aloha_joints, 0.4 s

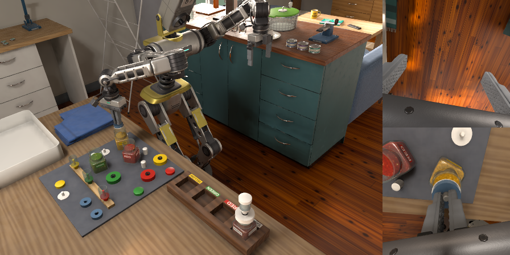R joints 105 -6 89 136 78 81 -59, 172 -445 151, 0 0 -100, -94 -33 0, 9. L joints 129 26 -109 77 -57 98 -133, 475 141 332, 0 0 -100, 0 100 0, 110. Torso joints 330. Base. Camera 1327 -933 894, -66 51 -56, 65 76 -8
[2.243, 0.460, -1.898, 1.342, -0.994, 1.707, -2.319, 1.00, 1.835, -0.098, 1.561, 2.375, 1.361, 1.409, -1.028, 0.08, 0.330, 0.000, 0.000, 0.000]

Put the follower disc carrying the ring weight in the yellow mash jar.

[2.243, 0.460, -1.898, 1.342, -0.994, 1.707, -2.319, 1.00, 1.791, -0.078, 1.650, 2.382, 1.462, 1.372, -1.051, 0.06, 0.330, 0.000, 0.000, 0.000]
